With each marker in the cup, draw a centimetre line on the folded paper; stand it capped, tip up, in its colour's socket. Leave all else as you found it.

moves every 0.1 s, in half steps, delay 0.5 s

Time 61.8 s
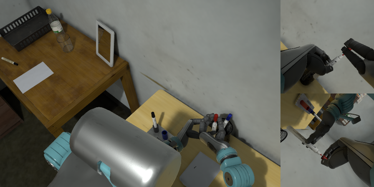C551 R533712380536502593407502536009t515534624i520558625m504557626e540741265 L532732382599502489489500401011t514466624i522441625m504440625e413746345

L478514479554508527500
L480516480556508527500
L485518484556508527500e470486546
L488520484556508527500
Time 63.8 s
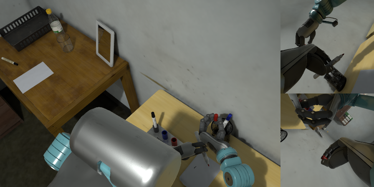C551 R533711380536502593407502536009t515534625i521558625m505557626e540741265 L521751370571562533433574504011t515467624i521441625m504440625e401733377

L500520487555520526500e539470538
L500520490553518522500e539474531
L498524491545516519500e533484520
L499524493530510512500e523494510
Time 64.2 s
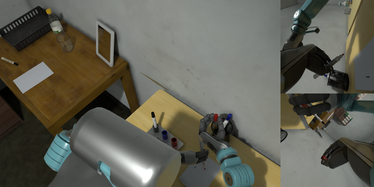C551 R533711380536502593407502536009t515534625i521558625m505557626e540741265 L521755368567557548426553540011t515467624i521441625m504440625e405728385

L500520497515504506500e513500500
L502514499e502502496
Le499502498
hold
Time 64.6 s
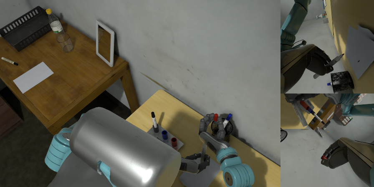C551 R533711380536502593407502536009t515534625i521558625m505557626e540741265 L521758366565546560427519565011t515467624i521441625m504440625e413723392

hold
Lt502488496i499505498m500506497
hold
hold
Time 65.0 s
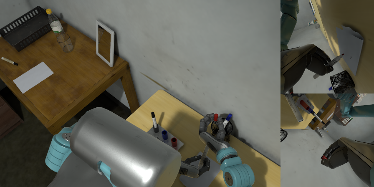C551 R533711380536502593407502536009t515534625i521558625m505557626e540741265 L521762365566541563429505570011t515467624i521441625m504440625e416723393

L500506500
L500512500
L500512500
L500510500t500489497i500507498m500505498
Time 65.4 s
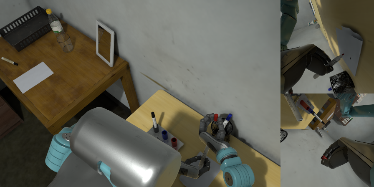C551 R533711380536502593407502536009t515534625i521558625m505557626e540741265 L521763365566541563429506570011t515467624i521441625m504440625e416723393

L500506500
L501502502
L504500505
L505500506
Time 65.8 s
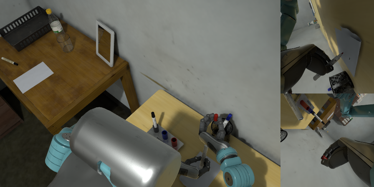C551 R533711380536502593407502536009t515534625i521558625m505557626e540741265 L521764365566542563429506570011t516466624i521440625m504441625e416724392

L505500506
L506500508
L506500508
L506500505
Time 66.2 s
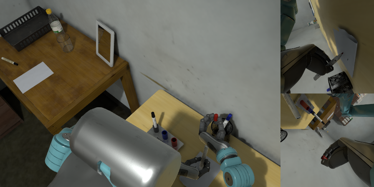C551 R533711380536502593407502536009t515534625i521558625m505557626e540741265 L521765365566541563429506570011t516466624i521440625m504441625e415724392

hold
L501496502
L500486503t499489497i500506498
L498478501
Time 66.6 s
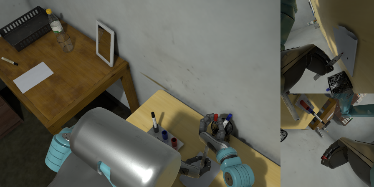C551 R533711380536502593407502536009t515534625i521558625m505557626e540741265 L522765366566542563429506570011t516466624i521440625m504441625e416724392

L500484500
hold
hold
hold
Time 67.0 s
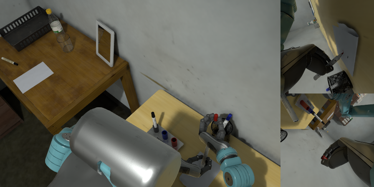C551 R533711380536502593407502536009t515534625i521558625m505557626e540741265 L523765367566542563429506570011t516466624i521440625m504441625e417724392

hold
L500490500496498498500
L500480503488496494500
L499476506470490488500
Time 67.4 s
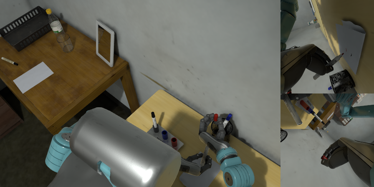C551 R533711380536502593407502536009t515534625i521558625m505557626e540741265 L523762367566542563429506570011t515467624i521441625m504441625e417722393

L501476507455486481500
L499478508447482478500e464520477
L499478511444480477500
L499480511443480476500
L500480513443480476500
L499480511443480476500
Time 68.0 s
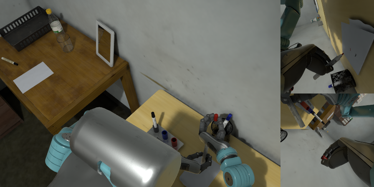C551 R533711380536502593407502536009t515534625i521558625m505557626e540741265 L523759368565545561427516567011t515467624i521441625m504441625e414723393

L499480511443480476500
L497482512442480474500e480526455
L499482511442480474500e484524457
L500482513443482476500e489524453
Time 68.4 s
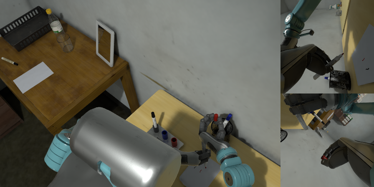C551 R533711380536502593407502536009t515534625i521558625m505557626e540741265 L522755369566557549425550543011t515467624i521441625m504441625e407727387

L500482513442482477500e491524449
L501480512442484474500e495522451
L504478512444488473500
L508478514442492471500
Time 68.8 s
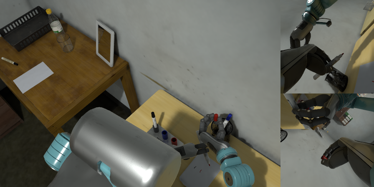C551 R533711380536502593407502536009t515534625i521558625m505557626e540741265 L522751371570563534432573507011t515467624i521441625m504441625e402733378

L511478514442492471500
L510480513442492471500
L511480511442492471500
L511480511441492470500e519516450
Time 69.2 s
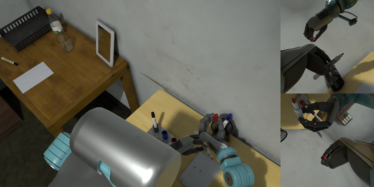C551 R533711380536502593407502536009t515534625i521558625m505557626e540741265 L522747373578560517447578466011t515467624i521441625m504441625e400738368

L511480511442492471500e522514450
L511482511445492472500e525512450
L514484515445492472500
L519486518448494472500
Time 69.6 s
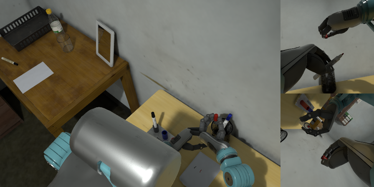C551 R533711380536502593407502536009t515534625i521558625m505557626e540741265 L525742375588547499465566433011t515467624i521441625m504441625e402742358

L522490521450494475500
L519492518460494481500
L513494513472496486500
L506496505487498493500
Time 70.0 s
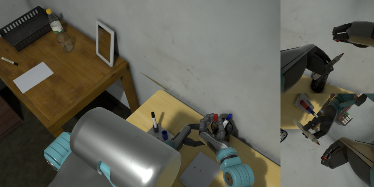C551 R533711380536502593407502536009t515534625i521558625m505557626e540741265 L527737377596525489480538410011t515467624i521441625m504441625e406745348

hold
hold
L500500500500500500500
hold
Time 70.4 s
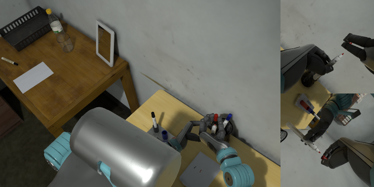C551 R533711380536502593407502536009t515534625i521558625m505557626e540741265 L531734381599503488488507401011t515467624i521441625m504441625e414746341

hold
R500504500503500500500
R500508500506500501500
R500514500
R500518500
R499520498
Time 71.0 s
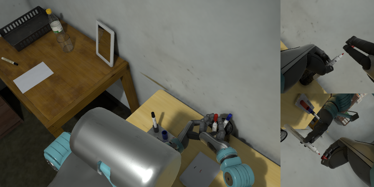C551 R533711380536502593407502536009t515534625i521558625m505557626e540741265 L532733382599499489489501401011t515467624i521441625m504441625e415746339

R499520498
R500520500
R501518502
R500514500
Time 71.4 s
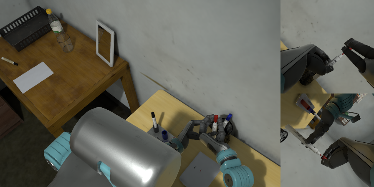C551 R533713380536500593407501536009t515534625i521558625m505557626e540741263 L532733382599499489489501401011t515467624i521441625m504441625e415746339

R500510500
hold
hold
hold
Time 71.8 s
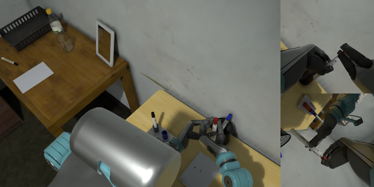C551 R533718380536500593407501536009t515534625i521558625m505557626e540741261 L532733382599499489489502401011t515467624i521441625m504441625e415746340

hold
hold
Rt500509497i500496498m500496498
Rt500499500i500499500m500499500
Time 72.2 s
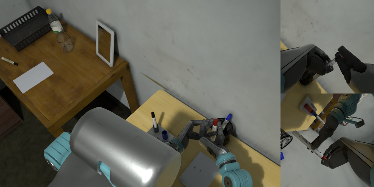C551 R533719380536500593407501536009t515534625i521558625m505557626e541741260 L532733382599499489489502401011t515467624i521441625m504441625e415746340

Ri500501500m500501500
Rt500499500i500502500m500502500
Rt500499500i500502500m500503500
Rt500498500i500503500m500503500
Rt500494499i500506500m500508499
Rt500496500i500505500m500506499
hold
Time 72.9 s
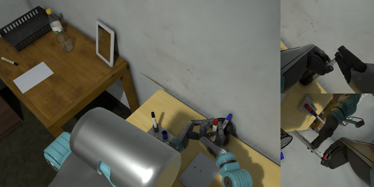C551 R533719380536500593407501536012t515532625i521559625m504558626e541741260 L532733382599499489489502401011t515467624i521441625m504441625e415746340

hold
R496500495
R495500486
R492500476t500501500e486504478
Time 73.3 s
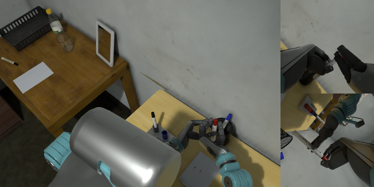C551 R533719380536500593407501536019t515529625i521563625m504562626e541741260 L532733382599499489489502401011t515467624i521441625m504441625e415746340

R487500467
R485500464 L490502503
R490500470 L473502508
R492500481 L451506515
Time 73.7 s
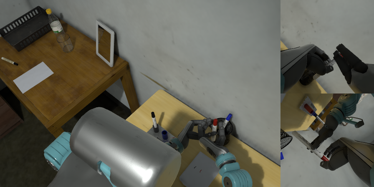C551 R533719379536500593407501536025t515527625i521566625m504566625e541741260 L532733382599499489489501401011t515467624i521441625m504441625e415746340

L426508522499500498500
L411508526e416486507
L405508528499500498500
L408510528499500498500
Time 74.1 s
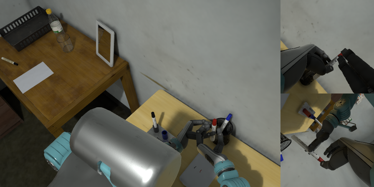C551 R530719373536500593407501536024t515527625i521566625m504566625e538741254 L531734382599499489489502401011t515467624i521441625m504441625e415746340

L411514526
L423524522499500498500
L442538517
L459544512
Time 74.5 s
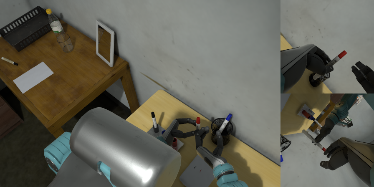C551 R529719371536500593407501536024t515527625i521566625m504566625e537741251 L515735387599499489489501401011t515467624i521441625m504441625e401745341

L473536508
L485522504
L494510502
hold
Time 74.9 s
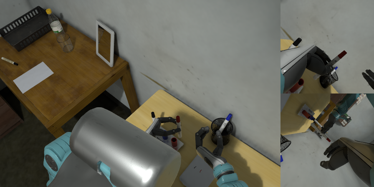C551 R529719371536500593407501536024t515527625i521566625m504566625e537741251 L498739392599498489489500401011t515467624i521441625m504441625e387740337

hold
Lt499488496
hold
hold
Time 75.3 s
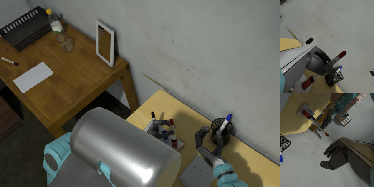C551 R529719371536500593407501536024t515527625i521566625m504566625e537741251 L493745393599498489489500401011t515467624i521441625m504441625e387739331

L500504500
L500510500501500502500
L500512500
L500512500
L500516500
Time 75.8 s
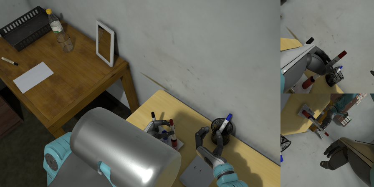C551 R529719371536500593407501536024t515527625i521566625m504566625e537741251 L493746393599498489489500401011t515466624i521441625m504440625e387739331

L500518500
L500512500
hold
hold
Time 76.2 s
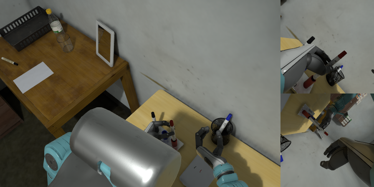C551 R529719371536500593407501536024t515527625i521566625m504566625e537741251 L493747393599498489489500401011t515466624i521441625m504440625e388740330

hold
L500516500
L500530500e525506480
L500534500e530506480
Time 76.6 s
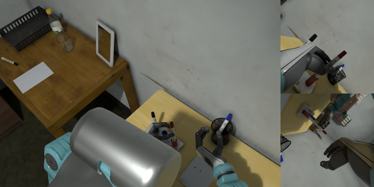C551 R529719371536500593407501536024t515527625i521566625m504566625e537741251 L493750393599498489489500401011t515466624i521441625m504440625e389740329

L502530499e523506487
L500524500
L500516500
L500508500
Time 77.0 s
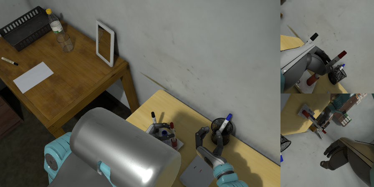C551 R529719371536500593407501536024t515527625i521566625m504566625e537741251 L493753393599498489489500401011t515466624i521441625m504440625e390740328

hold
hold
Lt500494498i500503499m500503499
Lt499500500i500501500m500501500
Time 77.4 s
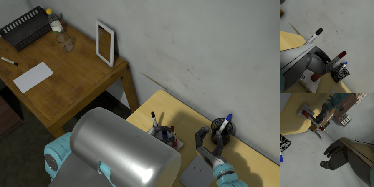C551 R529719371536500593407501536024t515527625i521566625m504566625e537741251 L493758393599498489489500401011t515466624i521441625m504440625e395742325

Lt500501500i500499500m500499500
Lt500501500i500498500m500498500
Lt500501500i500497500m500497500
Lt500502500i500497500m500497500
Lt500504500i500497500m500496500
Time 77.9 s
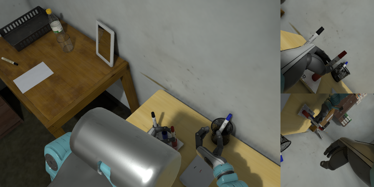C551 R529719371536500593407501536024t515527625i521566625m504566625e537741251 L493759393599498489489500401012t515467624i521440625m504440625e395742325

Li500497500
hold
hold
L502492499
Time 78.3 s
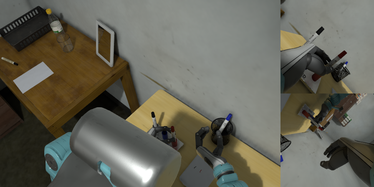C551 R529719371536500593407501536024t515527625i521566625m504566625e537741251 L493759393599498489489500401016t515469624i521438625m504438625e395742325

L506476495
L511458491500502500500
L516444488500508500500
L516440488500516500500
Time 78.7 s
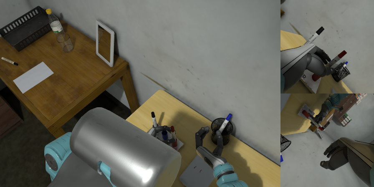C551 R529719371536500593407501536024t515527625i521566625m504566625e537741251 L493759393599498489489500401023t515472624i521435625m504434625e395742325

L513446490500526500500
L511456491500534500500
L512460493500538500500
L512460493501538502500
